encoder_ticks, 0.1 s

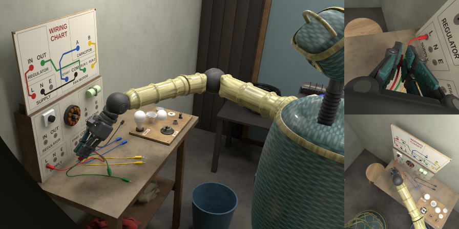R joints 89 25 91 95 81 51 3, 834 157 136, 32 56 -76, 92 -39 10, 11. Torso joints 571. Camera 15 937 907, 43 -77 -48, -86 -51 5
3056,2334,3085,3124,2971,2629,2084,11,571

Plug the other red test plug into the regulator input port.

3100,2299,3058,3117,2844,2686,2346,0,571
